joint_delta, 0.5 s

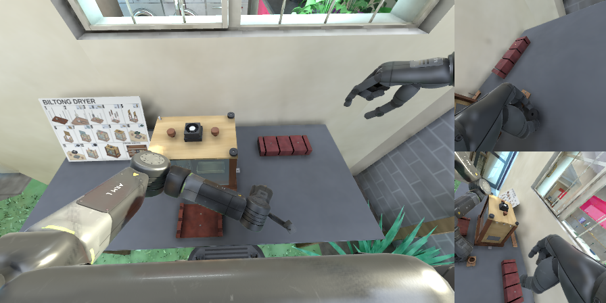R joints 88 90 -68 110 124 -66 -35, 379 -343 401, 13 18 -98, 57 79 22, 25, tips 14 19 124, 15 74 125, 6 43 74, -10 40 66, -21 39 60. L joints 57 -1 -111 101 14 -77 90, 268 -147 16, 0 0 -100, -87 50 1, 11, tips 15 -27 124, 15 -62 125, 7 -44 68, -10 -40 60, -21 -40 54. Torso joints 328. Base. Head -2 54. Camera 72 -6 669, 57 -2 -82, -3 -100 0

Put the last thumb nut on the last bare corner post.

R500500500500500500500499t500499500i500500500m500500500l499500500 L616441390499570542637489t501490497i501508498m500500495r500499497l500499498 B500500500 E500500
